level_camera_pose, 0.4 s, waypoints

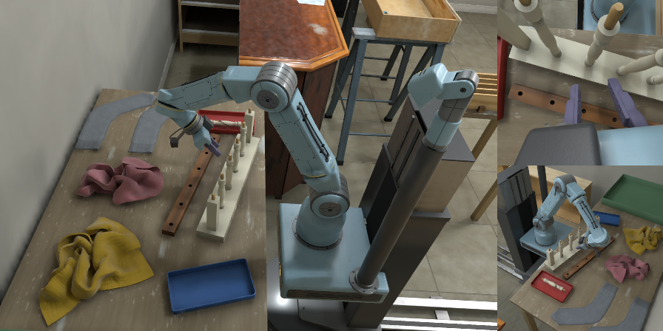R -39 866 967, 66 76 -2, 19 -18 -96, 38. Camera 1758, 5 70 71, 100 -8 0
R490716492566576498519482404038

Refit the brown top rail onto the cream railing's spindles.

R477719486530595507572482433052
